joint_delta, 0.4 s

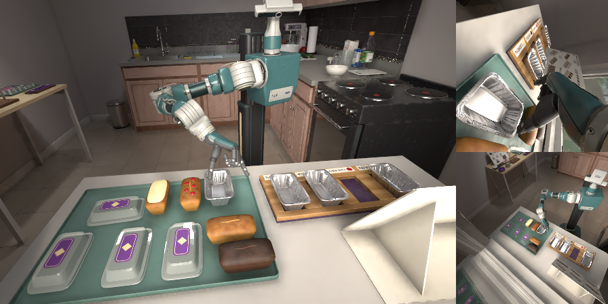R joints 119 117 -115 117 105 -55 -81, 390 -428 98, 49 -21 -85, 42 91 2, 71, tips 15 -12 123, 15 104 124, 6 44 74, -10 40 66, -22 39 60. Torso joints 595. Base. Camera 922 -718 516, -77 42 -49, 50 87 -4

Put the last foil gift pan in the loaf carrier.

R494529519499513476472501t500500500i500501500m500500500r500500500l500500500 B500500500
